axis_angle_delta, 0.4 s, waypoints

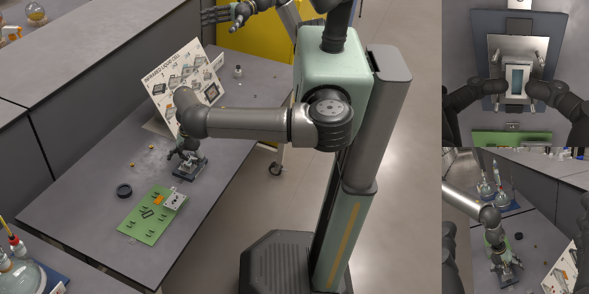R 401 -340 495, 66 74 -7, 74 -67 -5, 126, tips 0 -75 145, 23 74 147, 0 74 147, -23 74 147. L 490 -84 38, 0 0 -100, -91 42 0, 15, tips 0 19 129, 23 -85 142, 0 -14 130, -23 -84 142. Base. Camera 284 1030 1146, 6 -74 -67, -100 -8 0

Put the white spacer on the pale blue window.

right position: 0.0 0.0 0.0; rotation: -0.94 -0.35 0.02 0.1
left position: 0.1 0.1 -0.2; gripper: 0.0; thumb: 0.0 -0.3 -0.1; index: 0.0 0.0 0.0; middle: 0.0 0.4 -0.1; ring: 0.0 0.0 0.0
base: 0.0 0.0 0.0
